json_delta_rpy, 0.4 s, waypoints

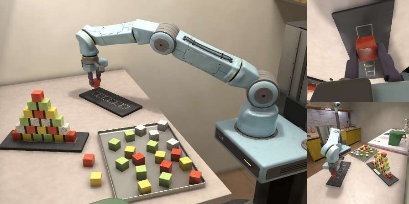R 615 -412 954, 0 0 -100, -89 -46 0, 30. Base. Camera 865 959 1543, -32 -83 -45, -93 36 0

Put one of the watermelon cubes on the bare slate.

{"arm": {"position": {"x": 0.7, "y": -2.2, "z": -2.0}, "rotation": {"roll": -0.2, "pitch": -0.4, "yaw": -0.8}, "grip": 0.40}}
